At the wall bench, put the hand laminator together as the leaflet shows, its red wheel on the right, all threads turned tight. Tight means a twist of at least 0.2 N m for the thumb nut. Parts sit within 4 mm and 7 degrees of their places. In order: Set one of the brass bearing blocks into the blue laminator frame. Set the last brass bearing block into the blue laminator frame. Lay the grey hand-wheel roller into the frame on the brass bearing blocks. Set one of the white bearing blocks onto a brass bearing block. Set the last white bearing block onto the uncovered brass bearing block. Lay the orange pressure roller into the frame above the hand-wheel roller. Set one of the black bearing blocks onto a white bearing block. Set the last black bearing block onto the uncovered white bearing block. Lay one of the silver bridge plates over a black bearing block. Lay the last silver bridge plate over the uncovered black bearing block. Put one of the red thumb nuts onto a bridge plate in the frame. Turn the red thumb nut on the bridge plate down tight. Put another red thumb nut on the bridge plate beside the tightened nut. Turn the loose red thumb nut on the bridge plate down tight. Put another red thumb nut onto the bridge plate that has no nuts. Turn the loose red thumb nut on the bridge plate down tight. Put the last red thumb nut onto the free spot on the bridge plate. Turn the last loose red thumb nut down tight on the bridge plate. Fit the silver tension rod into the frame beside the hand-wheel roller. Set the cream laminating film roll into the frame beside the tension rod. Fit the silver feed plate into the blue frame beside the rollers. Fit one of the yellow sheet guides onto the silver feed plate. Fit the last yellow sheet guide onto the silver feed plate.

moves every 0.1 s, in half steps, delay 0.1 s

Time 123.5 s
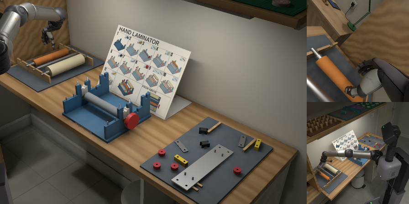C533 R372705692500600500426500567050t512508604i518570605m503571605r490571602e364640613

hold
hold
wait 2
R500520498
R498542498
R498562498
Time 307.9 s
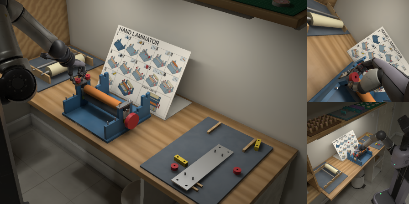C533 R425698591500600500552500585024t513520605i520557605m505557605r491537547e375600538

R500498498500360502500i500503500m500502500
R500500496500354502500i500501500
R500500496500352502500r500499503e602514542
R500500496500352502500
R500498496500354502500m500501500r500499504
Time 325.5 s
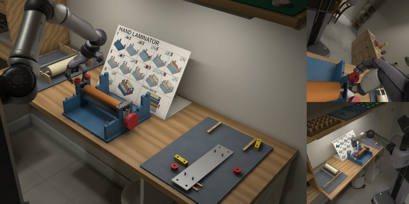C533 R425699591500600500405500470030t513518605i520560605m505560606r492534552e405614556

R498498498500398502500
R498498498500440500500r500500501
hold
R500498498500492500500
R500498498
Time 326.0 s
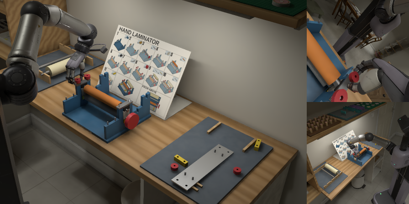C533 R425699591500600500442500419029t513518605i520560605m505560606r492533555e400618559

hold
Rt500505500i500497501m500495500
R498498498500502500500t500506500i500496501m500494500
Ri500495500
R498498498500506500500t500507498m500497499
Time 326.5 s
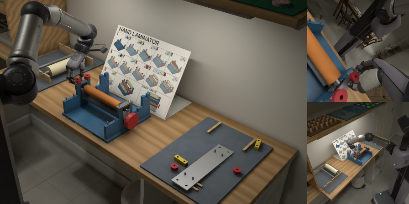C533 R425699591500600500443500418023t513521605i520557606m505557606r492533555e400619559

R500498498500508500500t501519494i499492497m500492496r500500498
R500498498500516500500t502525490i498489496m500489494
R500498498500526500500t502522493i498490497m500491496r500500497
R498498496500546498500t502521493i498489497m500490496
R498498496500568498500t502519493i499490497r500500498
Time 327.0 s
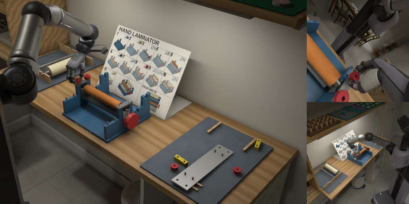C533 R425699591500600500437500423019t513524604i520556605m505556605r492534553e401619559

R498498496500600500500t502515495i499492498m500492497r500500498
R498496498500626500500t502514496i499493498m499493498r500500498
R498496498502642500500t503514496i499494499r500500498
R498496498502650500500r500500498e501448464
R498496498502654500500t503515496r500501498
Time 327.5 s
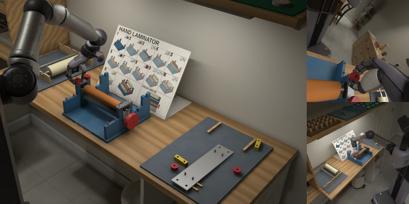C533 R425699591500600500401500486020t512523604i520556605m505555605r492534550e404614557

R498498498500654500500t503516495i499493498r500501498
R498498498500654500500t503517495
R498498498500654500500r500501499
R498496498500654500500t502516495
R498496498500656500500i498494498r500501499
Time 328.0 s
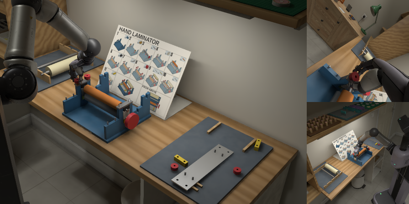C533 R425699591500600500438500578020t513523604i520555605m505555605r492535548e398604549

R498498500500656500500t503516496r500501499
R498498500500656498500
R498498500502654498500t503517495
R498498498502646498500
R496496498502608498500
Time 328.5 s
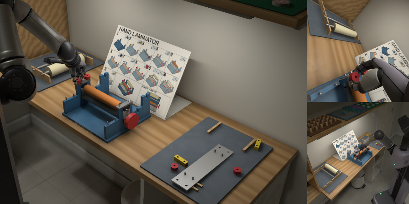C533 R425699591500600499536501593020t513522605i520555605m504554605r492536547e379601541

hold
hold
R498496500500508500500t502512497i500495499m501496499
hold
hold
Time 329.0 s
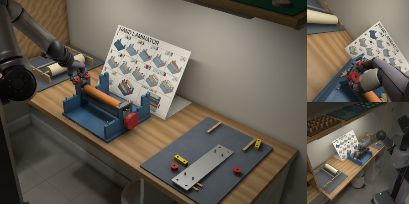C533 R425699591500600500568500574020t513523605i520556605m505555605r492536547e375600537

Rm500495498
R498498500500498500500t502509498i499497499m500496498
R498498500500488500500t500503500i500499500m500499500
R498498500500472500500t500499500i500501500m500501500
R498498500500434500500t500498500i500502500m500502500
R498498500500398500500t500497500i500504500m500504500
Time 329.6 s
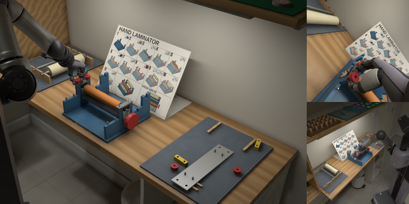C533 R425699591500600500564500577023t512521605i520556605m505556606r492536547e376600538

R498500498500372500500t500497500i500504500m500504500e553508538
R500500498500360500500
R500500496500354500500i500501500m500502500r500499502
R498498496500352502500r500498505
R498498496500352502500t500500499r500498505
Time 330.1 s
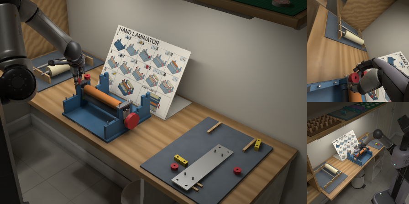C533 R425699591501600499491501600031t513518605i520561605m505560606r492536547e386601544

R498498496500354502500r500499505
R500498496500354502500t500501500r500500504
R500500494500354500500r500500503
R500500496498352500500
R500500496498354500500
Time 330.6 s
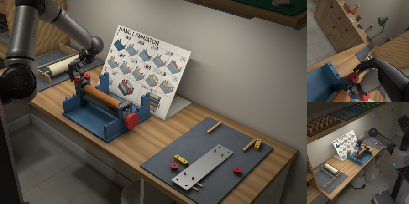C533 R425699591500600500412500547031t513518605i520561605m505561606r492534554e401607551

R500498496498354500500m500499500
R500498496498354500500r500500501
R500498498500354500500
R498498498500360500500
R498498498498398502500
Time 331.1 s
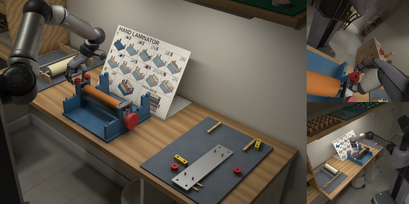C533 R425699591500600500412501452030t513518605i520561605m505560606r492534555e402616558

R498498498498440500500
hold
hold
hold
hold
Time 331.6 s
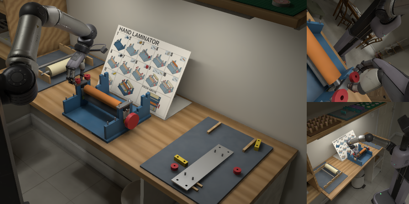C533 R425699591500600500443500418030t513518605i520561605m505560606r492534556e399620560

Rt500505500i499495500m500495500
R498498498500502500500t500506500m500494500
R498498498500506500500i500494500e510496497
R500498498500508500500t501510497i500496499m500496498r500500499
R500498498502516500500t502522492i499491497m500491495r500500497
R500498498502526500500t503525490i498489496m499489494
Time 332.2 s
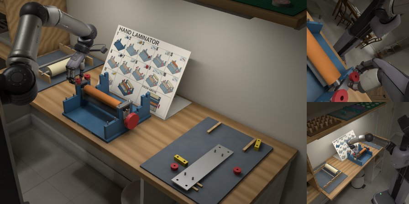C533 R425699591500600500441500419022t513522605i520556606m505556606r492534556e399619560

R498498498502546500500t502521493i498490497m499490496
R498496496500568500500t503522492i498488497m499488496r500500498
R498496496500600500500t503519494i498489497m500490497r500500498
R498496496500626500500t503516496i499492498m500493498r500500498
R498496498500644500500t503516495r500500498e514454471
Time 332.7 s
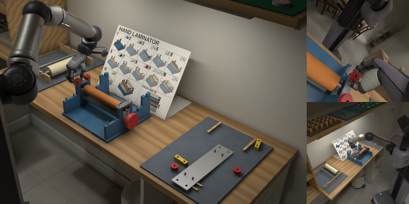C533 R425699591500600500418500443019t512524604i520556605m504555605r492534552e402617559

R498496498500650500500t503513496i499494498m500495498r500500498
R498498498500654500500t503513496r500500498
R498496498500654500500r500501498
R498496498502654500500t502516495i499493498m500494498
R498496498502654500500t503520494i499492498m500493498
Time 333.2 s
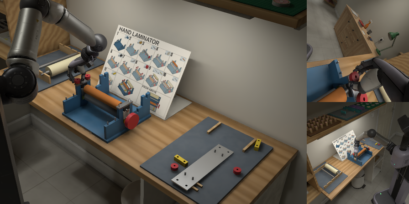C533 R425699591500600500407500537020t512522604i520555605m505555605r492534549e402608553

R498496498502654500500t503522493i499491498m500492497r500501499
R498496498500656500500
R496496498500656500500t503520494m500493497
R496498498500654498500t504519495i499493498m500494498r500501499
R498496498500654498500t504517495i499494498m501495498e418490452
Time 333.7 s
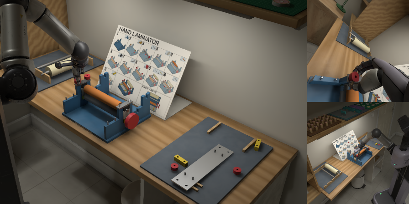C533 R425699591500600500485500599020t511522604i520555605m505554605r492536547e387602545

R496496498500646498500t504515496i499495498m501496498
R496496498502608498500t503512497i499496499m500497499
R496496498502564498500t503511497
R496496500t503512497
R496498500500508500500t502509498i499496499m500497499
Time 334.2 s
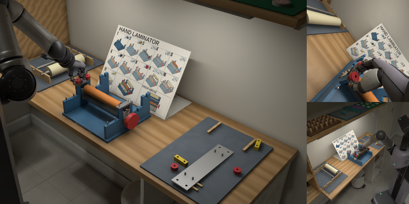C533 R425699590500600500565500576021t512522605i520556605m505555606r492536547e375600538

Rt502510498i499495499
Rm500496498
hold
hold
hold
R498496500500488500500t501505499i499498499m500498499
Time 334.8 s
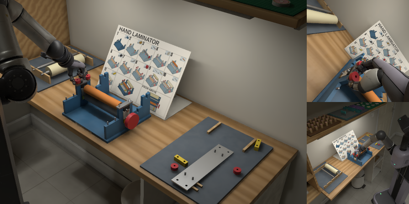C533 R425699591500600500568500574021t512522605i520556606m505556605r492536547e375600538

R498496500500472500500t501500500i501500500m500499500
R498498500500434500500t500498500i500502500m500501500
R498498500500400500500t500497500i500503500m500503500
R498498500500372500500t500497500i500504500m500504500
R500498498500360500500t500497500m500504500
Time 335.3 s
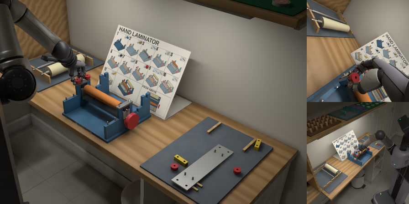C533 R425699591500600500538500593026t512519605i520558605m505558605r492536547e377600539

R500500496500354500500i500502500
R500500496500352502500
R498500496500352502500r500499503
R498498494500352502500t500501500r500499504
R500498494500354500500r500499504
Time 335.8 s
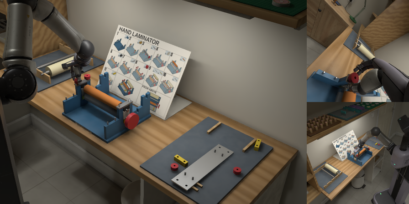C533 R425699591500600500444500583031t512517605i520561605m505561605r492536548e396601546

R500498494498354500500r500499505
R500498496498354500500r500499504
R500498496498354500500i500499500m501500500r500499504
R500500496498354500500e513552537
R500500496498354500500
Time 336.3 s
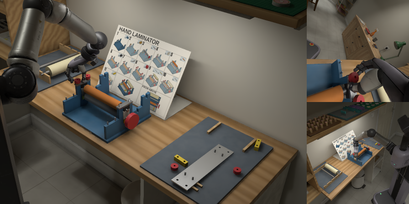C533 R425699591500600500400500499030t512518605i520561605m505561605r492534554e405610554

R500498498498354500500
R500498498500360500500
R498498500500396500500
R498498498
hold
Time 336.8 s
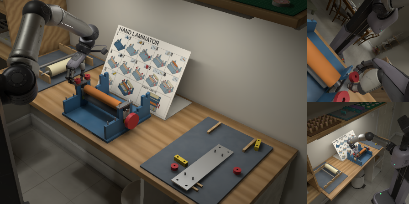C533 R425699591500600500438500422030t512518605i520560605m506561605r492534555e402618559

hold
R500498498500498500500
R498498498
Rt500506500i500495500m500495500
R498498498500502500500i500494500
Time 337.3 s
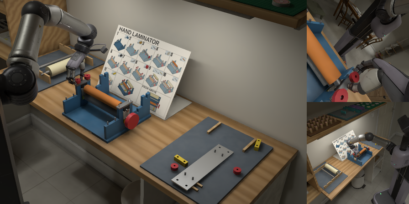C533 R425699591500600500443500418030t512518605i520560605m506561605r492534555e401618559

Rm500495500
R500498498500506500500t501507498i499497499m500498499
R500498498500508500500t502518494i499492497m499493497r500500498
R500498498500516500500t503523491i498489496m499491495
R498498498500526500500t502520493i499490497m499492496r500500498
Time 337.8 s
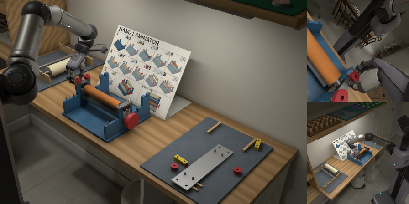C533 R425699591500600500440500420020t512524604i520557605m505556605r492534554e401618559

R498498496500546500500t502515496m500493498r500500498
R498496496500568500500t503517495m500492498r500500498
R498496496500600500500t503518494i498490497r500500498
R498498498502626500500t503517495i498491498r500500498
R498498496502644500500t503516495i499492498m500494498r500500498
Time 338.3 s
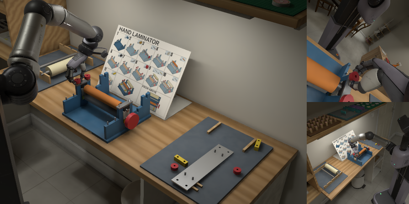C533 R425699591500600500413500450020t512523604i520556605m505555605r492534551e404617558

R498496498500650500500t503515496r500500498
R498496498500654500500m500495498r500500498
R498496498500654500500r500501498e473446458
R498496498500654500500t503517495m500494498
R498496498500654500500
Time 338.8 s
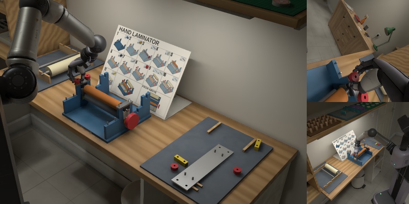C533 R425699591500600500411500546020t512522605i521555605m505555605r492535548e402608552

R498498498500654500500t503516495i498493498m500495498r500501499
R496498498500656498500
R496498498500656498500t503515496i499494498m499496498
R498498498500654498500
R498498498500654498500t504518495i499493498m500495498
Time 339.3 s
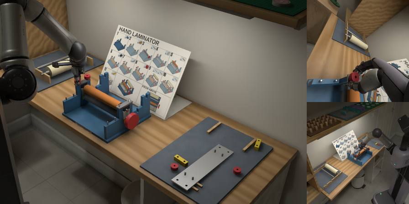C533 R425699591500600500495500600020t512522605i520555605m505555605r492536547e388601544

R498496498502646498500t504519494
R496496498502608498500t504520494i498492498m500494498
R496496498502564498500
Rt503516495i499492498m499495498
Rt503512497i499493499m500496499
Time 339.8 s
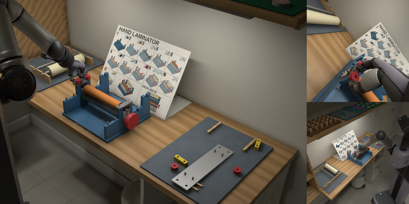C533 R425699590500600500566500575020t512523604i520556605m505555605r492536547e375600538

hold
Ri499494498
R498498500500498500500t502509498i499495499m500497499
R498498500500488500500t501503499i500498499m500499499
R498498500500472500500t500499500i500501500m500501500
R498498500500436500500t500498500i500502500m500502500e509506515
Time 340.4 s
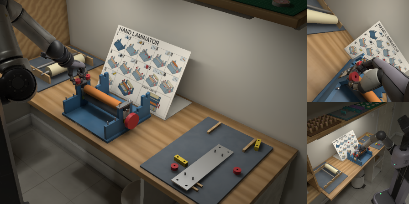C533 R425699591500600500567500574021t512522605i520556606m505556605r492536547e375600538

R498498500500400500500t500497500i500504500m500504500
R498498498498372500500t500497500i500504500m500504500
R500500498500360500500e587502537
R500500496500356502500i500502500
R500500496500356502500r500499502
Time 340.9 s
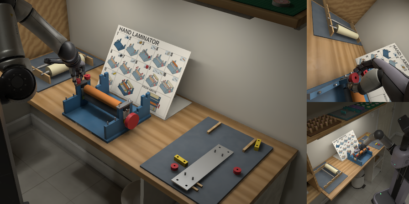C533 R425699591501600500511500599030t512518605i520561606m505560605r492536547e382600542

R498498496500356502500r500499504
R498498496500356500500
R498498494498354500500i500499500r500499504
R500500494498354500500t500501500r500499503
R500500496498354500500r500499503
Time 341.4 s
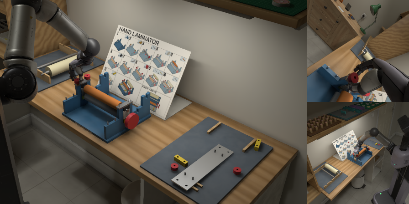C533 R425699591500600501424500565031t512517605i520562606m505561605r492535551e399605549

R500500496498356500500r500500502
R500498496498356500500r500500502
R500498496498364500500
R500498498498400500500
R500498498500442502500
